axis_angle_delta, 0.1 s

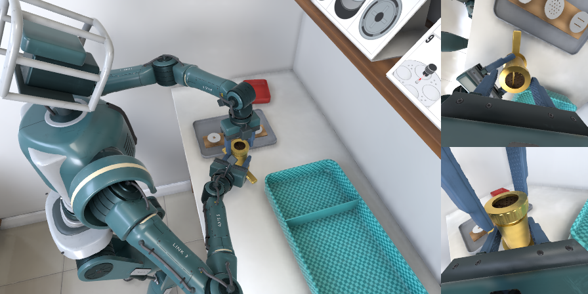R 454 -132 92, 80 54 -25, 56 -83 0, 54. L 450 -134 149, 1 1 -100, 99 -11 1, 68. Base. Camera 65 -679 902, 33 57 -75, 86 -52 -2

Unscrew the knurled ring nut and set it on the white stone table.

right position: -0.1 0.0 0.2; rotation: 0.43 -0.90 0.05 0.3; gripper: 4.4
left position: 0.0 0.1 0.1; rotation: 0.00 0.00 -1.00 24.1
base: 0.0 0.0 0.0
